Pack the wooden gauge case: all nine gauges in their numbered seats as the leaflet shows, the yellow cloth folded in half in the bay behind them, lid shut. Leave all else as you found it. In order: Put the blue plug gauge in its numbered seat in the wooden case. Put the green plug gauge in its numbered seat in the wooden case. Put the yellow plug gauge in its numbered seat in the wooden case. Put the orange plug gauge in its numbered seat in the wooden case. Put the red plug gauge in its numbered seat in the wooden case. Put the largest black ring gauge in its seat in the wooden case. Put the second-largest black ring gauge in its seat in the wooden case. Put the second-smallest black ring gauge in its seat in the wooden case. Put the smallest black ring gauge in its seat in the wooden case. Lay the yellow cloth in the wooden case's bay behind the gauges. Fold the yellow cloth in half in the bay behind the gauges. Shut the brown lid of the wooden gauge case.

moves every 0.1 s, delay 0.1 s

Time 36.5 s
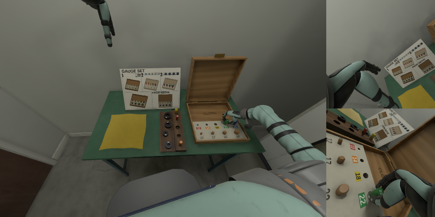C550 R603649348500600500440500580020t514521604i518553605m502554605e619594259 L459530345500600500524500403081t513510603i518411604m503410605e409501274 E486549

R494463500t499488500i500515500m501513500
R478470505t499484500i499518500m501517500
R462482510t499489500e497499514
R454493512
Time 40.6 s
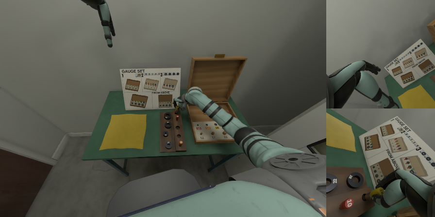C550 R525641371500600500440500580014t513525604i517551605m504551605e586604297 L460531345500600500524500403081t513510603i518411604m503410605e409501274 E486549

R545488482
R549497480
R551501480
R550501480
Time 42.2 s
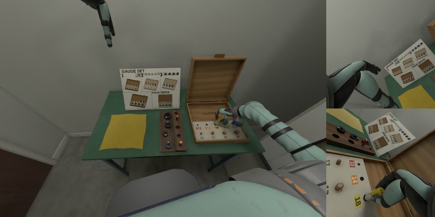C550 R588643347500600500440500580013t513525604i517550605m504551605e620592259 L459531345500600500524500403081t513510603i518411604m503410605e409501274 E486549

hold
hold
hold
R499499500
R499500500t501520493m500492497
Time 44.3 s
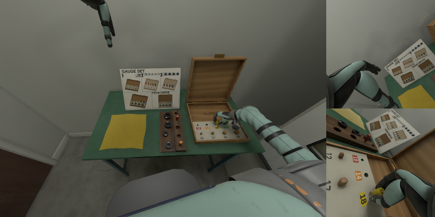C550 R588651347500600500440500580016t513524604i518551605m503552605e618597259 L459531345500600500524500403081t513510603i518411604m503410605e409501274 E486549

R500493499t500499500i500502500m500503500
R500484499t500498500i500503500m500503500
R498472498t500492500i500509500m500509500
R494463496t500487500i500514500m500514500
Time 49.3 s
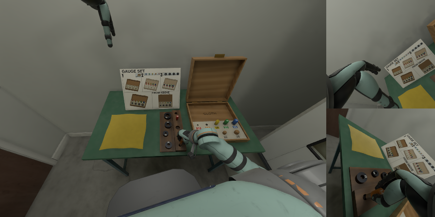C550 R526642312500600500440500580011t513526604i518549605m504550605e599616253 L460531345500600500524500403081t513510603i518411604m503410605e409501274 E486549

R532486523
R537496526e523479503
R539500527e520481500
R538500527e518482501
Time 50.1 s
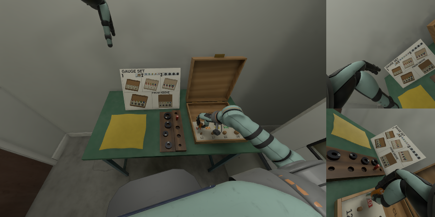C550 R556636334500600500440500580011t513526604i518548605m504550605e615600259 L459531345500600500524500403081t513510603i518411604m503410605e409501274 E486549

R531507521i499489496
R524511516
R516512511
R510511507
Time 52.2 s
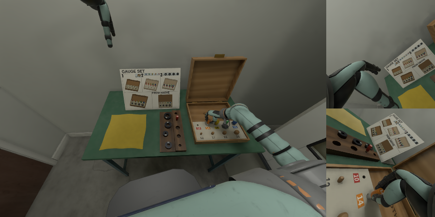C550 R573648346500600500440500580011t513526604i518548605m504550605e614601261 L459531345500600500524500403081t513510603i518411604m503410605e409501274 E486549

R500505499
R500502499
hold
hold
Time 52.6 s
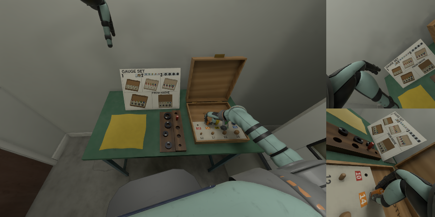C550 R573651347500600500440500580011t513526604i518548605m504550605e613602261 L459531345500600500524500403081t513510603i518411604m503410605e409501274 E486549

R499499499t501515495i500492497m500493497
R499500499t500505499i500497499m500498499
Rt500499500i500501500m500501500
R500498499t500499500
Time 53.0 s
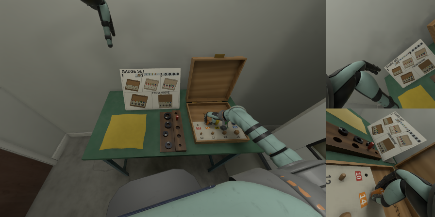C550 R573651347500600500440500580011t513526604i518549605m504550605e613602261 L459531345500600500524500403081t513510603i518411604m503410605e409501274 E486549

R500493499t500498500i499502500m500502500
R499485499t500498500i500502500m500502500
R498472499t500495500i500507500m500507500
R494463500t500490500i500513500m500512500
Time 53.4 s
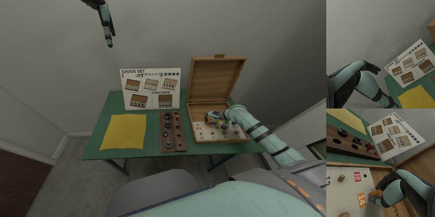C550 R573650347500600500440500580016t513523604i518550605m504553606e614601261 L459531345500600500524500403081t513510603i518411604m503410605e409501274 E486549

R478471503t500485500i500517500m500514500e500495515
R461484506t500486500i500516500m500514499e488508522
R452495508t500491500i500510500
R449502510t500496500m500505500
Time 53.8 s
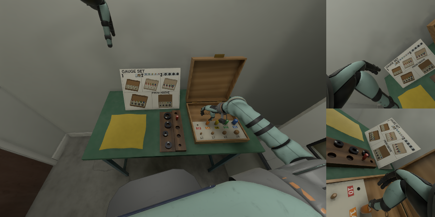C550 R566638348500600500440500580040t513512604i518565605m504565606e614599268 L459531345500600500524500403081t513510603i518411604m503410605e409501274 E486549

R449503510t500499500
R450503508
R451504507e465517522
R453503507e464516520
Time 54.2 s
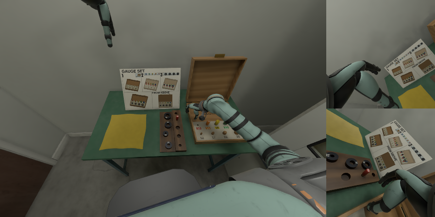C550 R542639353501600500440501580054t513506604i518572605m503572605e602605279 L460531345500600500524500403081t513510603i518411604m503410605e409501274 E486549

R462501506
R474501504
R487500501
hold
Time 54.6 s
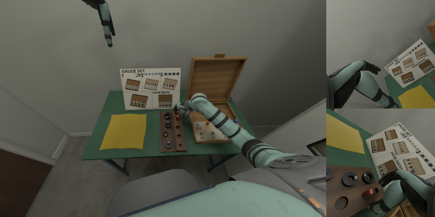C550 R525641356501600500440501580053t513506604i518572605m503572605e590610286 L460531345500600500524500403081t513510603i518411604m503410605e409500274 E486549

hold
hold
hold
hold
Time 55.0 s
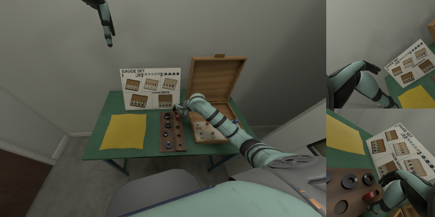C550 R524641356500600500440500580053t513506604i518572605m503572605e589610287 L460530345500600500524500403081t513510603i518411604m503410605e409500274 E486549

R500505499t500503500i500497500m500497500
R500512499t500509500i500491500m500492500
R500517499t500512500i500488500m500488500
R500518499t500512500i500488500m500488500
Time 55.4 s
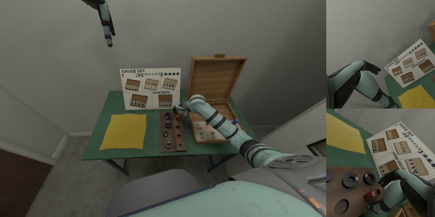C550 R525644356500600500440500580048t513509604i518569605m504569606e589611286 L460531345500600500524500403081t513510603i518411604m503410605e409501274 E486549

R500513499t500511500i500488500m500487500
R500508498t500510500i500488500m500487500
Rt500510500i500495500m500494500
Rt500504500i500494500m500494500
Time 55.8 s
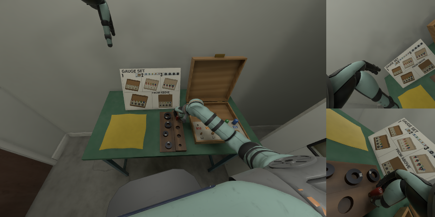C550 R525651356500600500440500580019t513522605i518554606m503554606e588613284 L460530345500600500524500403081t513510603i518411604m503410605e409501274 E486549

Rt500499500i500498500m500499500
Rt501506498i500493498m500495498
Rt502516495i499490496m500494497
Rt502520493i499488495m500493497
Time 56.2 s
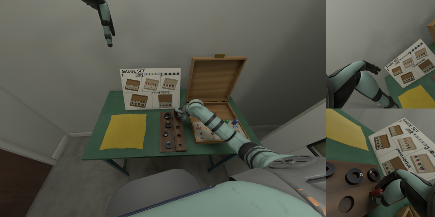C550 R525651356500600500440500580013t513525605i518550606m503550606e588613284 L460531345500600500524500403081t513510603i518411604m503410605e409501274 E486549

R500493499
R500486499t502519493i499487495m501493497
R500476499
R501469498t501518493i499488495
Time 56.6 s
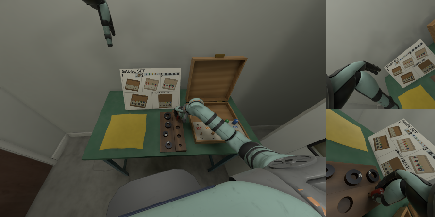C550 R525648356500600500440500580009t513527604i518549605m503549605e588612284 L460531345500600500524500403081t513510603i518411604m503410605e409501274 E486549

R512469495t501517494i500488496
R525474491t501516494i500489496m500494497
R535486487
R541496485t501515495i499490496e529492476
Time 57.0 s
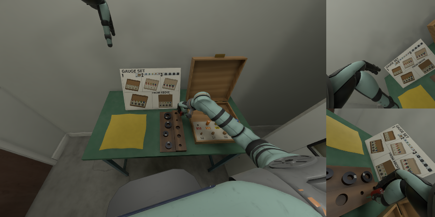C550 R530636354500600500440500580009t513527604i518549605m504549605e595608285 L460531345500600500524500403081t513510603i518411604m503410605e409501274 E486549

R543501485m500494498e527492472
R541504486t501514496e525491472
R535508488i499491497
R527512490
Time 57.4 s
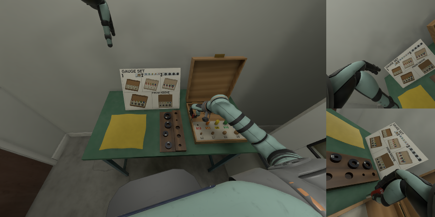C550 R549636348500600500440500580009t513527604i518548605m503549606e607604273 L460531345500600500524500403081t513510603i518411604m503410605e409501274 E486549

R517514493t501513496i499492497
R509513496t501512496m501495498
R504507498t501511497i499493498
Rt501510497i499494498
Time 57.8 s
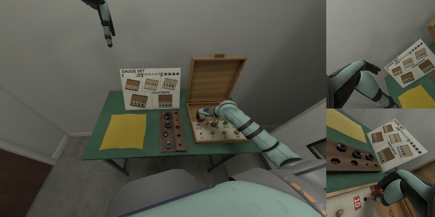C550 R557643346500600500440500580009t513527604i518548605m503549606e611603266 L459531345500600500524500403081t513510603i518411604m503410605e409501274 E486549

hold
Rt500509497m500496498
hold
Ri499494498
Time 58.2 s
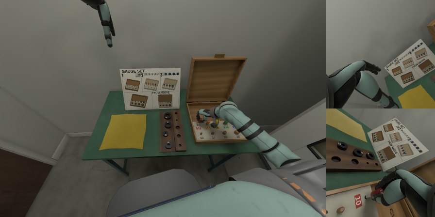C550 R558644346500600500440500580010t513527605i518549606m503549606e611603266 L459531345500600500524500403081t513510603i518411604m503410605e409501274 E486549

Rt500510497
Rt501512496i499493497m501495498
hold
R500500500
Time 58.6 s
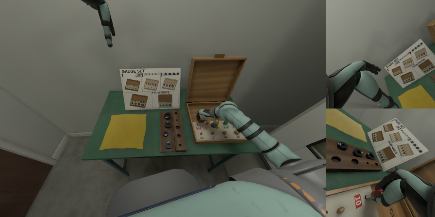C550 R558644346500600500440500580010t513527604i517548605m503549606e611603266 L459531345500600500524500403081t513510603i518411604m503410605e409501274 E486549

R500501501t500509497i500494498m501496498
R500502500t500510497
R499504499t501511497m500495498
R499507498t501512497i500493498
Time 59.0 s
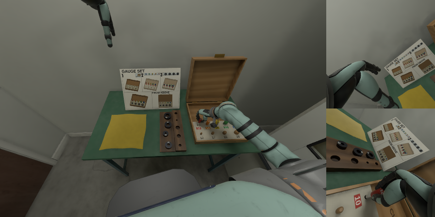C550 R558645346500600500440500580010t513526604i518549605m504549606e610604266 L459531345500600500524500403081t513510603i518411604m503410605e409501274 E486549

R500508498
R500509499i499493497
R499509499t500510497
R499505499i499494498
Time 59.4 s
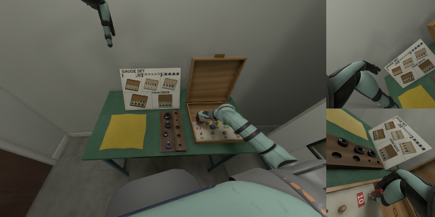C550 R558649346500600500440500580010t513527604i518548605m503549606e609605265 L459531345500600500524500403081t513510603i518411604m503410605e409501274 E486549

R499501499t500509497
hold
hold
R500499499t500507498i499496498m501496498
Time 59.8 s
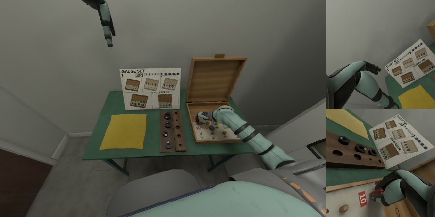C550 R558651346500600500440500580010t513527604i518549605m503549606e609606265 L459531345500600500524500403081t513510603i518411604m503410605e409501274 E486549

R500500499t500503500i500499500m500499500
Rt500499500i500501500m500501500
R499499499t500499500i500501500m500502500
R499493499t500498500i500502500m500502500
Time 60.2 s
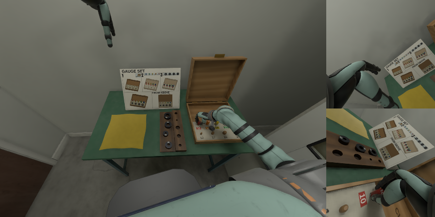C550 R558651346500600500440500580012t513526605i518549606m503550606e609606265 L460531345500600500524500403081t513510603i518411604m503410605e409501274 E486549

R500485499t500498500i500503500m500503500
R499472499t500495500i500507500m500507500e506492505
R495465500500501500500t500490500i500512500m500512500
R482471506500505500500t500486500i500516500m500513500
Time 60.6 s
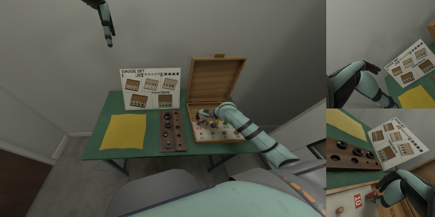C550 R558643346500600500440500580021t512522605i518554605m503555606e610604266 L460531345500600500524500403081t513510603i518411604m503410605e409501274 E486549

R468483512500510500500t500483500i500518500m500515500
R459494516500513500500t500481500i500518500m500516500
R455501517500514500500t501484500i500518500m500519499
R454504517500514500500t500486499i500513499m500516499
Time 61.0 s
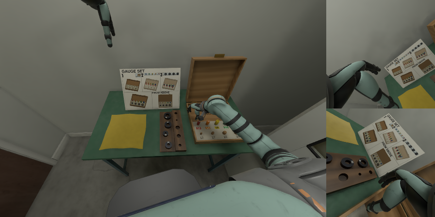C550 R543637352500600500454501589061t512502605i518576606m503574606e604606276 L459531345500600500524500403081t513510603i518411604m503410605e409501274 E486549

R454507517501514500500t500493499i500507499e451520521
R455512516501510500500
R457516515501505500500
R460521515501502500500
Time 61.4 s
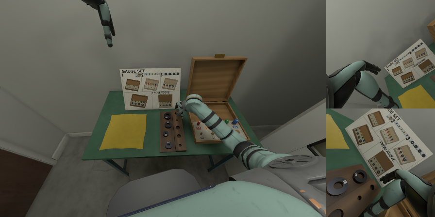C550 R526641359500600499469501595080t512492604i518584606m503587605e584614286 L460531345500600500524500403081t513510603i518411604m503410605e409500274 E486549

R464524513
R472520510
R482513506
R491506502
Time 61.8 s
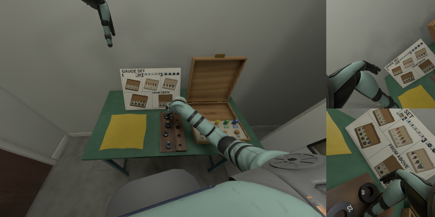C550 R510652366500600499471501596081t512492604i518584606m503587605e570615291 L460531345500600500524500403081t513510603i518411604m503410605e409500274 E486549

hold
hold
hold
R500499499
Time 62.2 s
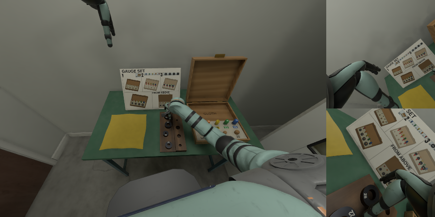C550 R508653367500600500471500596081t512492604i518584606m503587605e568615292 L460531345500600500524500403081t513510603i518411604m503410605e409500274 E486549

hold
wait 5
R501499499
hold
hold
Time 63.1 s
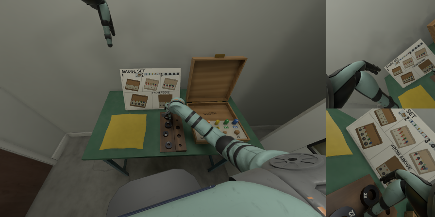C550 R509653367500600500471500596081t512492604i518584606m503587605e568615292 L460531345500600500524500403081t513510603i518411604m503410605e409500274 E486549

R500498499
hold
R500501499t500507500i500498499m501494500
R500506499t500512500i500493499m501489500
R500510499t500512500i500493499m500488500
R499513499t500511500m500488500
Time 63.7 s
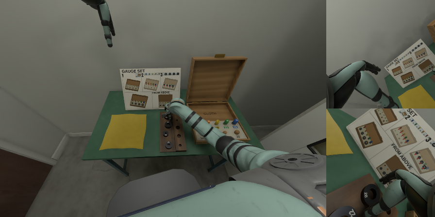C550 R509654367500600500471500596075t513496605i518581607m503584605e568615292 L460531345500600500524500403081t513510603i518411604m503410605e409500274 E486549

R499512499t500510500i500493499m500488500
R500508499t500506500i500490500m500495500
R501503498t500505500i500495500m500501500
Rt500501500i500501500m500499500
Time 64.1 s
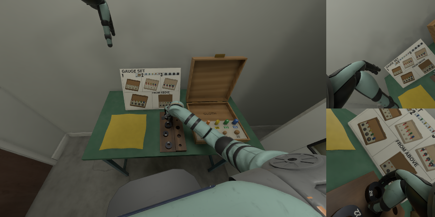C550 R508660367500600500471500596049t512509605i518571605m503570605e567616291 L460531345500600500524500403081t513510603i518411604m503410605e409500274 E486549

R500500499t501510499i500495499m500495499
Rt501518498i499488499m500491499
R500496499t502525495i499483498m500490498
R500490499
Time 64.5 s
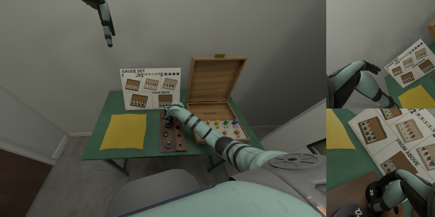C550 R509660367500600500471500596048t513510605i518571605m503570605e567616291 L460531345500600500524500403081t513510603i518411604m503410605e409500274 E486549

R500479499t502526494i500483498m501490498
R500466499t501525495i500484498
R508459496t501523495
R521460492500498500500t501521496i499485498m500491498e521495500
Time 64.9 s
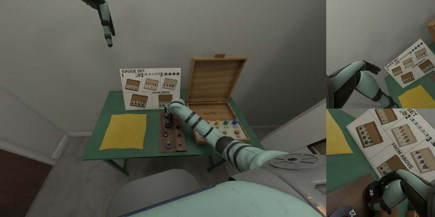C550 R509652366500600500471500596046t513511605i518570605m503569605e568615291 L460531345500600500524500403081t513510603i518411604m503410605e409500273 E486549

R535471487500496500500t501520497i499487499m500492499
R545485484500495500500t501518497i499488499
R551494483500495500500t501517497i499489499m501493499
R552498483499495500500
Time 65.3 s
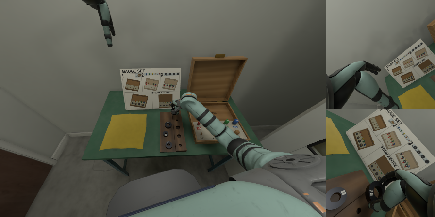C550 R520641363500600501467499595047t512511605i518570605m503569605e581614288 L460531345500600500524500403081t513510603i518411604m503410605e409500273 E486549

R551499482499494500500
R551498482500494499500m500493499
R551498482500495499500t501519497i500488499
R550498482499495500500
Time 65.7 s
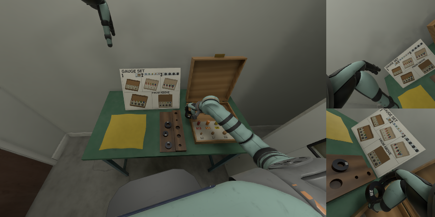C550 R542640355500600500460499591047t512510604i518570605m504569605e600609276 L460531345500600500524500403081t513510603i518411604m503410605e409501274 E486549

R550498482499495500500
R551498483500495500500e528478471
R551498483500495500500e523479471
R550498482500495499500
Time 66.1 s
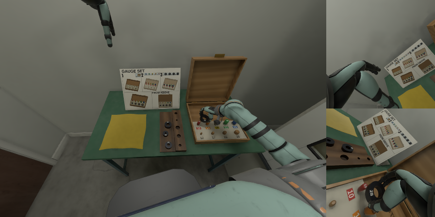C550 R568640347499600500451500587047t512510604i518570605m503569605e615599263 L459531345500600500524500403081t513510603i518411604m503410605e409501274 E486549

R549498482500495499500
R550498482500495499500
R549499483500495499500e508488480
R546502484499495500500
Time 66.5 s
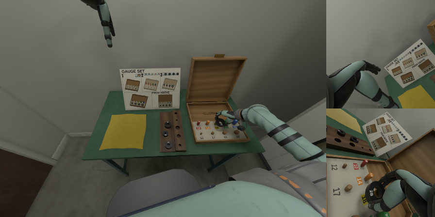C550 R591640340500600501445499583047t512510604i518570605m503569605e623589251 L459531345500600500524500403081t513510603i518411604m503410605e409501274 E486549

R540506486499496500500
R534511488
R527513489
R521512491
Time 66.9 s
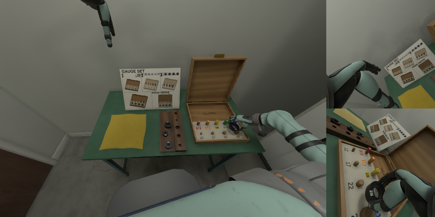C550 R607643334499600500440500580047t512510604i518570605m503569605e624588245 L459531345500600500524500403081t513510603i518411604m503410605e408501274 E486549

R513508494
R505502497
hold
hold
